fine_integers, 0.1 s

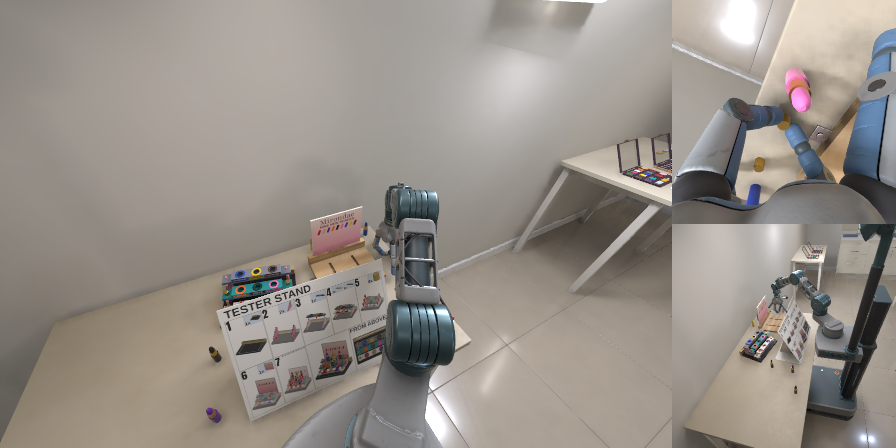R 581 -378 20, 0 0 -100, 36 93 0, 10, tips 0 -14 156, 116 0 145, 0 15 156, -116 0 145. Base. Camera 17 126 759, 70 -33 -63, -43 -90 0
58114,-37786,1967,-5784,-30874,70,1030,0,-1410,15630,11595,0,14512,0,1520,15644,-11591,0,14516,0,0,0

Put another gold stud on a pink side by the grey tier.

58116,-37786,1973,-5784,-30875,71,0,0,-453,15167,10895,0,15012,0,-103,14706,-10891,0,15016,0,0,0
